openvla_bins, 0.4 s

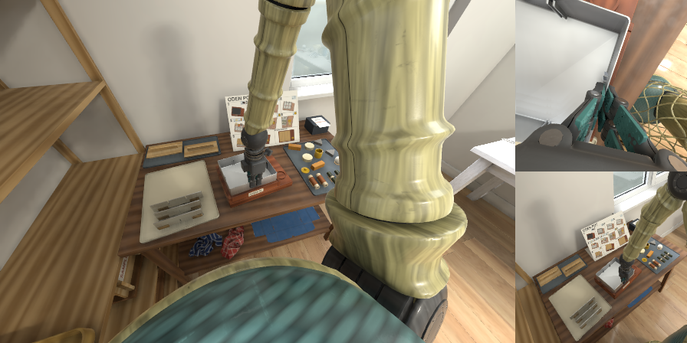R -12 44 719, -1 68 73, 41 67 -62, 3. Head -33 46. Camera 650, 0 -70 -72

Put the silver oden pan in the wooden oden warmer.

128 133 133 128 128 128 1 128 128
